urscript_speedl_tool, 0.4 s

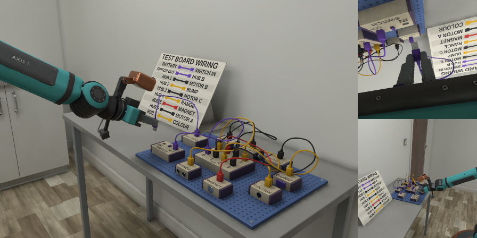R -84 322 954, 70 46 55, -61 0 79, 14. Camera 1199, 0 31 95, 100 0 0

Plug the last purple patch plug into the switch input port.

speedl(in_tool([0.045, -0.016, 0.071, 0.00, 0.00, 0.00]), a=5)
rq_move(255)
